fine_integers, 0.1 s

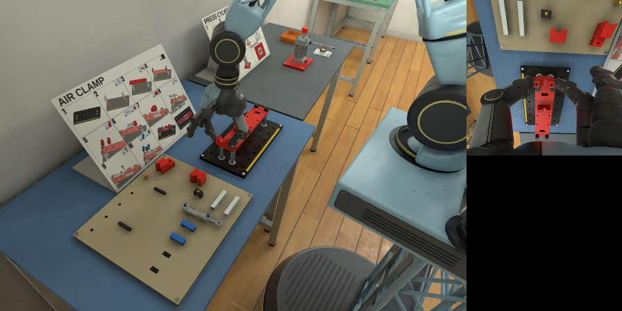R 523 154 986, 0 2 -100, 99 14 1, 34, tips 0 -30 175, 30 95 177, 0 27 178, -30 95 177. Camera 109 683 1547, 42 -60 -68, -79 -61 5
52279,15392,98586,-20500,-23665,-259,3398,0,-3024,17531,3034,9451,17655,0,2704,17767,-3034,9474,17657

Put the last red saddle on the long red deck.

53449,10807,98705,-20534,-23667,-157,1914,0,-1527,17092,3034,9410,17673,0,419,17011,-3034,9433,17676
